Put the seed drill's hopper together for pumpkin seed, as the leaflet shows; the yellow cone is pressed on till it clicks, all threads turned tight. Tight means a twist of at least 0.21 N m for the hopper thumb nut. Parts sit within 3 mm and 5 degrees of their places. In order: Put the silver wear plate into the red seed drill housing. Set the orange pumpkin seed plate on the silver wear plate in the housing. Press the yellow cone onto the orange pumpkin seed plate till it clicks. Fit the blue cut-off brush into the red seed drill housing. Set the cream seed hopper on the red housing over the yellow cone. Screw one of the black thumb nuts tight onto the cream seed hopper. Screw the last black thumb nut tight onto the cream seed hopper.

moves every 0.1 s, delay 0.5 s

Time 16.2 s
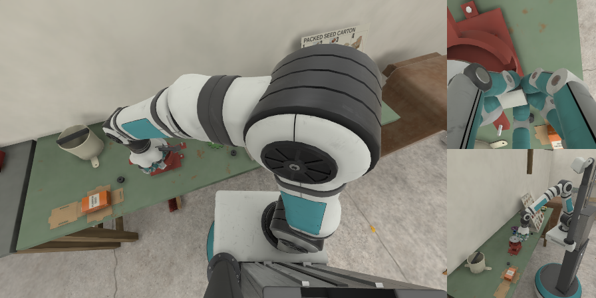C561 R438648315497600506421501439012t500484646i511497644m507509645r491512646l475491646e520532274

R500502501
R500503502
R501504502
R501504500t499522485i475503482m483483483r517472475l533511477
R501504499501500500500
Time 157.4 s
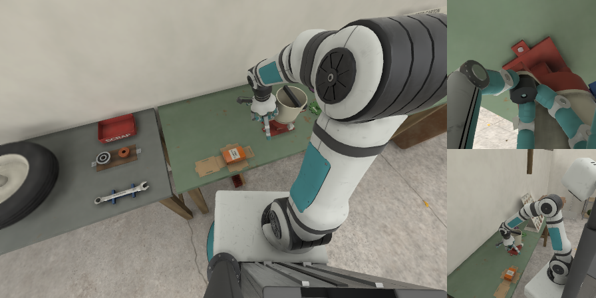C561 R548655375527596508591472529022t500482645i606466635m516513646r495518646l395466636e543532291

R502498498501507499500t501532476i494502503r508462473
Rt502532476i494502503m473483478r507461473l504501502
Rt502532476m472483478r506461473
R501499499500500500500t502532476r506460472l503501501
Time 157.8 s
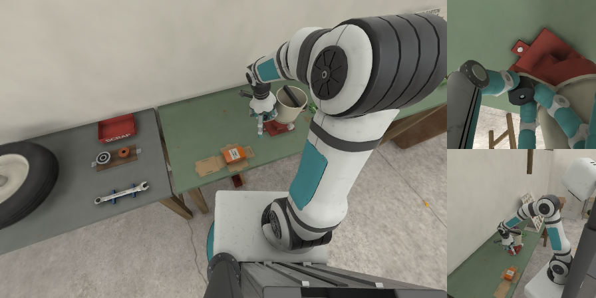C561 R548655376528596504596472497021t500483644i599468640m514511645r495520646l402468641e542533293

Rt502532476m471484478r505460472l502501501
Rt503531476
Rt503532476r505459471
R501499499500500500500t503531476m471485478
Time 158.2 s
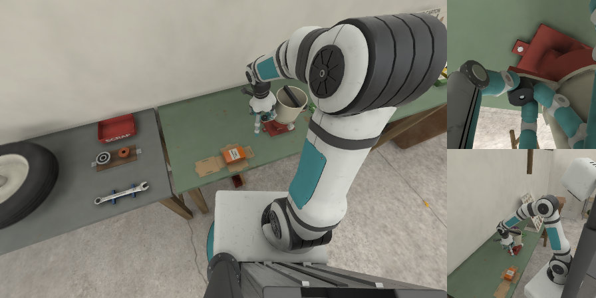C561 R548655376528596502595472485021t500483644i592470644m515510645r497520646l407470644e542533294

Rt503531476r504458470
Rt504531477
Rt504531477r504457470
Rt504531477m471486478r504457469
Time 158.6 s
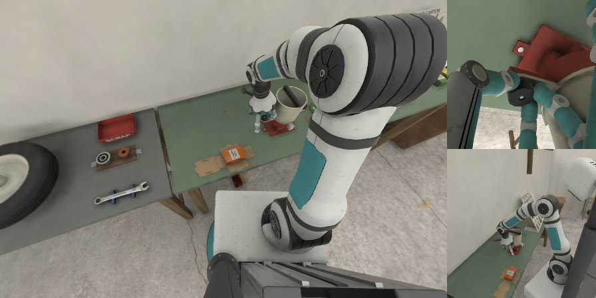C561 R547655376527596502595473486021t500483644i589471645m514511645r496520646l410471645e542533294

R501499498501501499500t502519489m485488489r504472484
R502499498501499498500t500502499m498499499r500497499
R502498497500495498500t500499500m500501500r500501500
R502499497499490498500m500501500
